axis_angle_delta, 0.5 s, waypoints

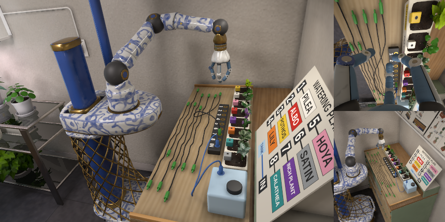R 502 242 167, 2 -3 -100, 82 -57 3, 34, tips 0 -45 146, 14 8 147, -13 8 147. Base. Camera 622 -910 661, -31 81 -50, 95 29 -11

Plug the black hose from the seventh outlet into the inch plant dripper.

position: -0.8 8.0 -3.9; rotation: 0.01 -0.04 -1.00 37.9; gripper: 3.4; thumb: 0.0 0.0 0.0; index: 0.0 0.0 0.0; middle: 0.0 0.0 0.0
base: 0.0 0.0 0.0
